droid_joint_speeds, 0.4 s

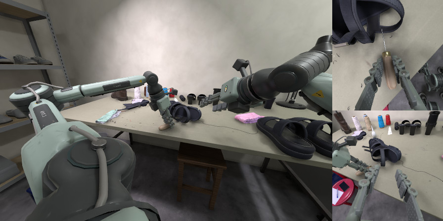R joints 80 -10 -59 95 -122 69 44, 444 352 154, 23 83 -51, 84 -43 -32, 43. L joints 75 119 -62 124 -82 77 16, 362 517 24, 39 5 -92, 14 -99 0, 24. Torso joints 166. Camera 112 82 286, 44 82 -36, 88 -47 0

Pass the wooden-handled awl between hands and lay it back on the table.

[0.04, -0.04, 0.02, -0.05, 0.04, 0.09, 0.09, 0.63, 0.02, 0.02, 0.13, 0.01, 0.09, 0.10, 0.06, 1.00, 0.000]
